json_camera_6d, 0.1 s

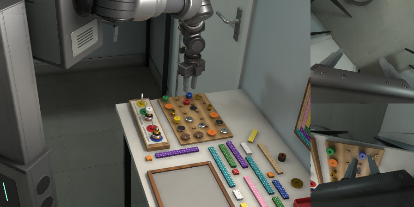R 143 -66 1773, -4 82 57, 78 -33 53, 32. L -231 -302 1904, -4 82 57, -88 -30 37, 110. Camera 1010, 3 -82 -57
{"right": {"position": [0.143, -0.066, 1.773], "rotation": [-0.623, -0.462, 0.632, 0.782, -0.330, 0.529], "gripper": 0.032}, "left": {"position": [-0.231, -0.302, 1.904], "rotation": [-0.475, 0.486, -0.733, -0.879, -0.296, 0.374], "gripper": 0.110}}

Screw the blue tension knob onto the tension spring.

{"right": {"position": [0.143, -0.066, 1.773], "rotation": [-0.623, -0.461, 0.632, 0.781, -0.329, 0.531], "gripper": 0.032}, "left": {"position": [-0.231, -0.302, 1.904], "rotation": [-0.474, 0.486, -0.734, -0.880, -0.295, 0.373], "gripper": 0.110}}
